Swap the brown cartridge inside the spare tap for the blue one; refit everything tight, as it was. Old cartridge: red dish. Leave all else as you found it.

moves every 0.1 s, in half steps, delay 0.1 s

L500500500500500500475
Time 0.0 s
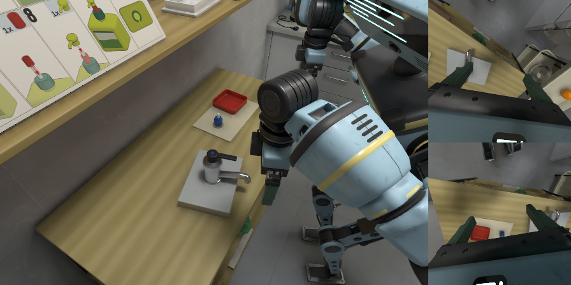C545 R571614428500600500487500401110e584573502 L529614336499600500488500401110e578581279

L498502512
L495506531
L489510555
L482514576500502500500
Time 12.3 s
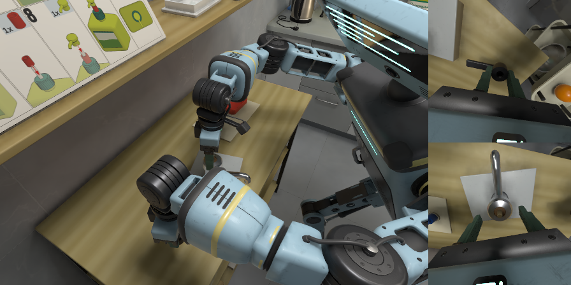C545 R499645376501600501488501401080e542593439 L479646317499600500488499401033e548593281

R502534500
R500518500
L500500500
hold
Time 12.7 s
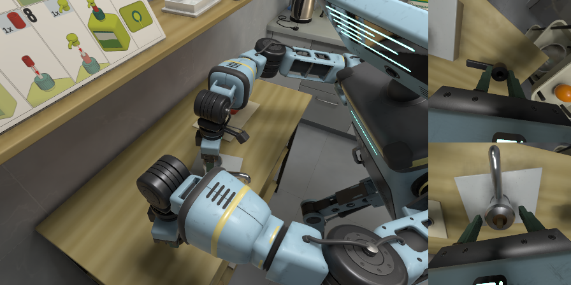C545 R499651376500600501488501401080e541597440 L479646317499600500488499401033e548593281

R500498500498500500460
R500500500500500500460
R500500500500500500460
R500500500500500500460
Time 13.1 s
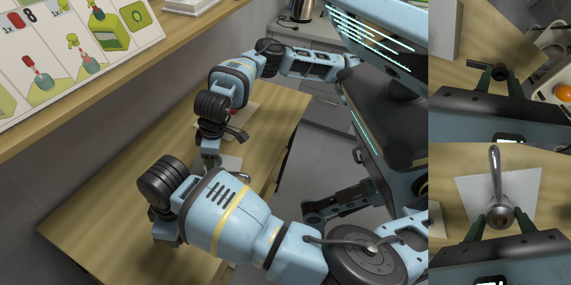C545 R499651376500600500488500401059e541597440 L479646317499600500488499401033e548593281

R500500500500500500490
R500500500500500500490
R500500500500500500490
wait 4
R500488502
R500472502
R500450500
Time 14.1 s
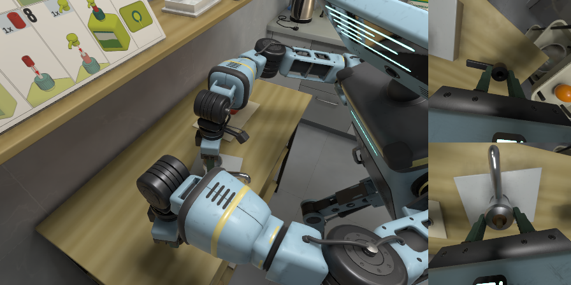C545 R499651376500600500488500401058e541597440 L479646317499600500488499401033e548593281

R502446502
R510442511e507464507
R524448524e509466531
R544478547e509482565
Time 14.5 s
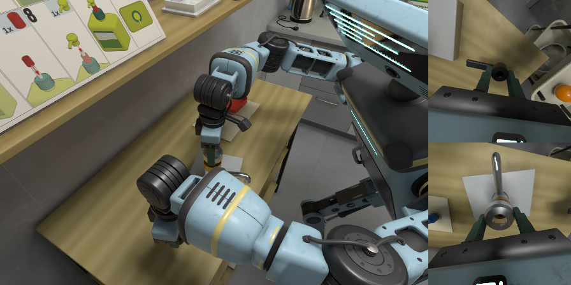C545 R500641377500600500488500401058e543591440 L479646317499600500488499401033e548593281

R562512565e512500593
R569530574e517506601
R573532575
R573532575
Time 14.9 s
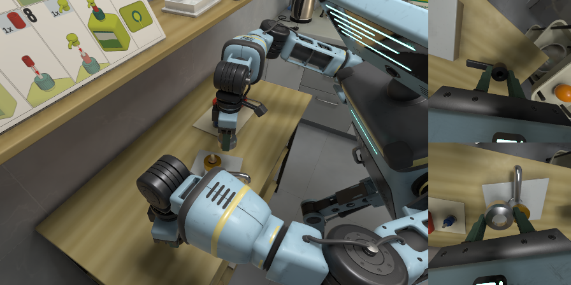C545 R512639389500600500488500401058e546589458 L479646317499600500488499401033e548593281

R573532575
R572534575
R571534573
R571534573e548514579
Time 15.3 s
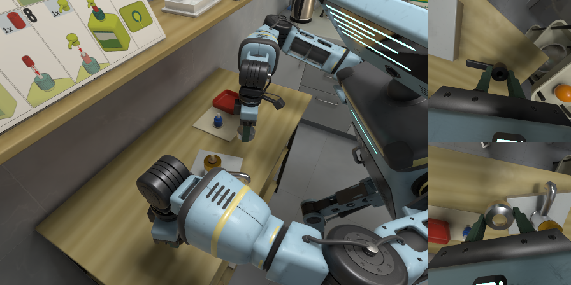C545 R528646405500600500488500401058e553592478 L479646317499600500488499401033e548593281

R571538573
R564552566
R552566554
R534578535
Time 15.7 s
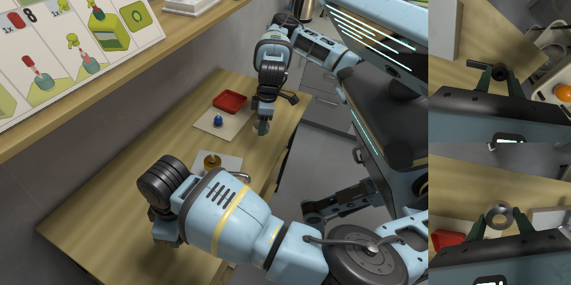C545 R541653419500600500488500401058e564597495 L479646317499600500488499401033e548593281

R517580519e511538514
R507566507e501528504
R502546502e498520500
R500530500
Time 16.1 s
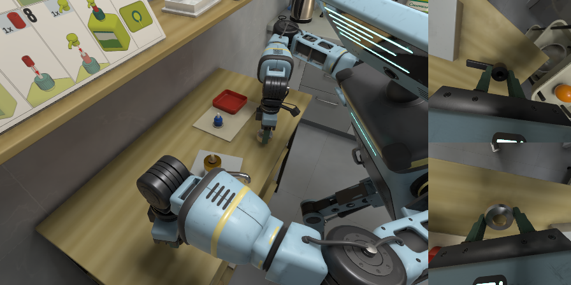C545 R548671426501600500488500401058e567606499 L479646317499600499488499401033e548594281

R500520500
R500512500
hold
hold
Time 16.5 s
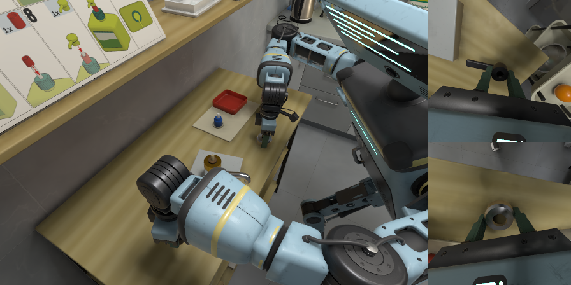C545 R548676426501600500488500401058e567608499 L479646317499600500488499401033e548593281

R500500500
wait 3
R500500500500500500522
hold
hold
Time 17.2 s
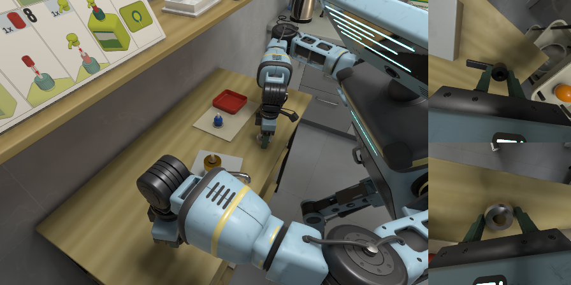C545 R548676426501600500488500401072e567608499 L479646317499600500488499401033e548593281

hold
R500492500500502500500
R500474500500508500500
R500452500500516500500
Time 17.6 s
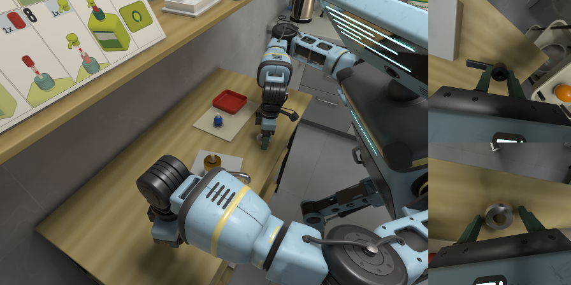C545 R548674426501600500486500401080e567607499 L479646317499600500488499401033e548593281

R500426500500526500500
R498408498500532500500
R493402493500534500500e503448493
R487410486500534500492e495448483
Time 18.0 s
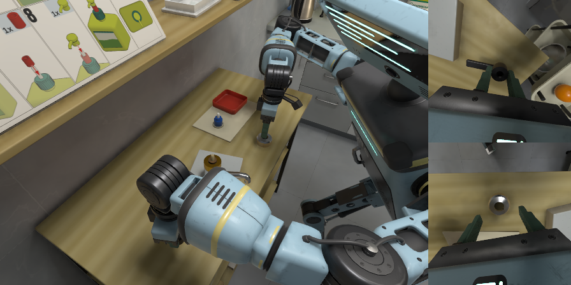C545 R548657426500600500467500406080e568601500 L479646317499600500488499401033e548593281

R480422479500534500500e487454474
R471436470500536498500e478462465
R461450460500536498500e470466456
R451464449500534500500
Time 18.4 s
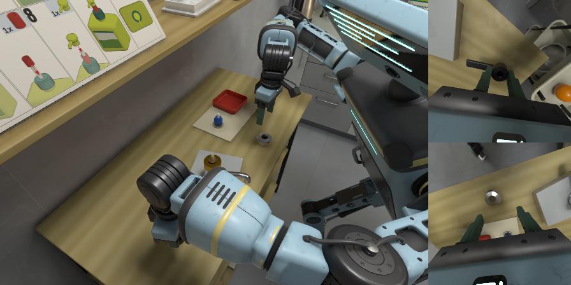C545 R544642421501600500446500416072e566591495 L479646317499600499488499401033e548593281

R443476441500534500500
R436486434500534500500
R431496428500534502500
R428502425500534502500
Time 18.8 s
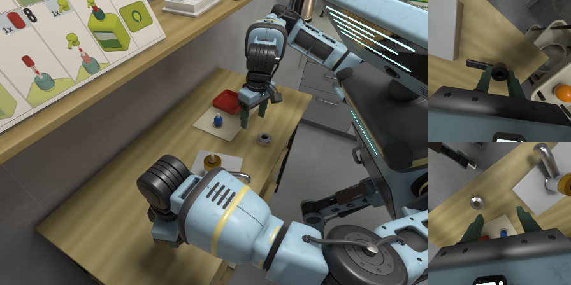C545 R529636407501600500423501436072e557586481 L479646317499600499488499401033e548593281

R427504425500534500500e463494413
R427502425500534500500e468494408
R427502425498534502500e474496409
R431504430498532502500e479504410
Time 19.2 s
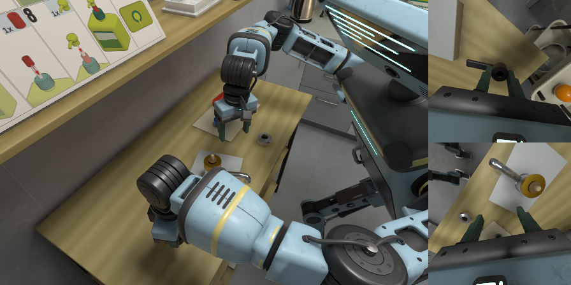C545 R514636391502600500409502458072e548584461 L479646317499600499488499401033e548593281

R439504437500528502500
R449504448500522502500
R463502464500516502500
R478502479500510502500
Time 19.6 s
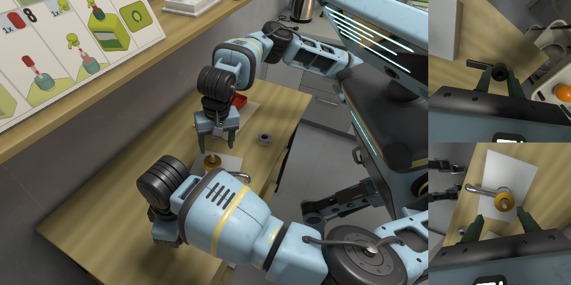C545 R501637378501600500403501477072e544586442 L479646317499600500488499401033e548593281

R490500491
R496500499
hold
hold
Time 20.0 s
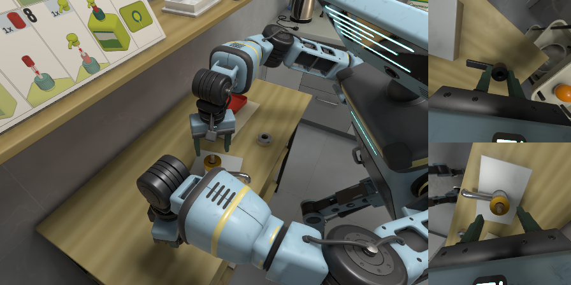C545 R499637376501600501402501479072e544586438 L479646317499600500488499401033e548593281

R500518500
R500536500
R500550500
R500552500
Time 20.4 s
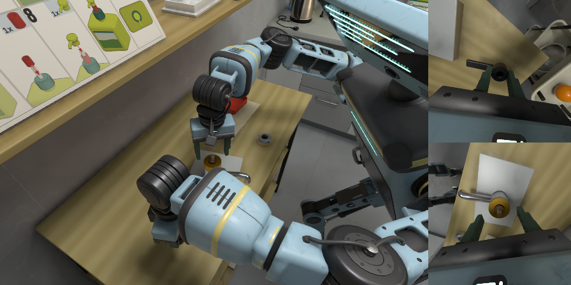C545 R499642376500600501402501479072e543588438 L479646317499600500488499401033e548593281

R502544500
R502530500
R502516500
hold
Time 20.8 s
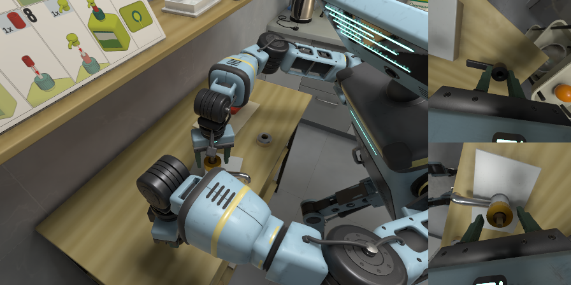C545 R499650376500600501402501479072e542593439 L479646317499600500488499401033e548593281

hold
R498498500498500500460
R498500500500500500460
R500500500500500500460
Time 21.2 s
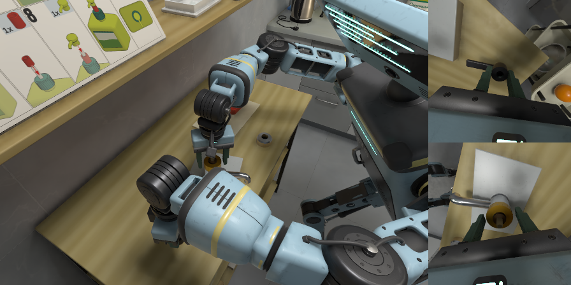C545 R499651376500600500402500479058e542593440 L479646317499600500488499401033e548593281

R500500500500500500460
R500500500500500500490
R500500500500500500490
R500500500500500500490
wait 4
R500500500500460500500
R500500500500420500500
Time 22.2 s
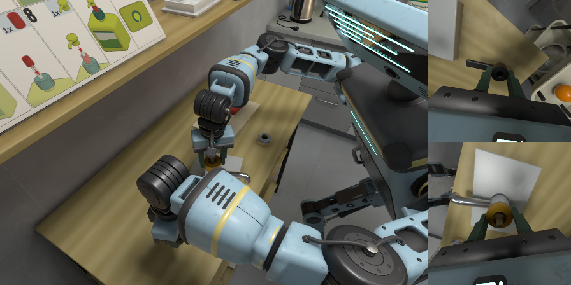C545 R499651376501600500403501476052e542593440 L479646317499600500488499401033e548593281

R500500500500406500500
R500500500500404500500
R500500500500404500500e500502502
R500498500500404500500
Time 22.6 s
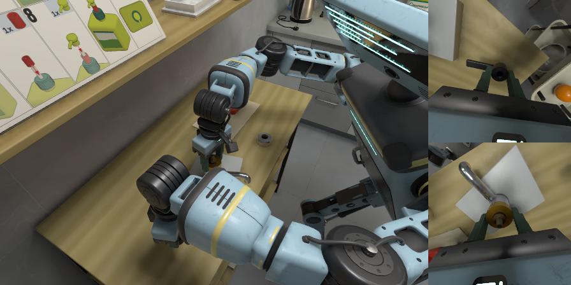C545 R499651376500600500442501418052e542596440 L479646317499600500488499401033e548593281

R502498500500404500500
R502498500500404500500
R502498500500404500500
R502498502500406500500
